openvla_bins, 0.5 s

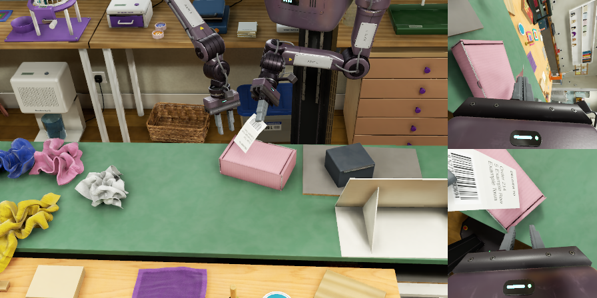R 7 -68 1755, 15 89 44, -88 32 -35, 30. L 115 -96 1684, -22 91 -36, -54 -42 -73, 0. Base. Camera 1203, -5 -76 -65

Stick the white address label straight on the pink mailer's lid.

129 128 128 128 128 128 69 129 128 128 128 128 128 0 132 94 146
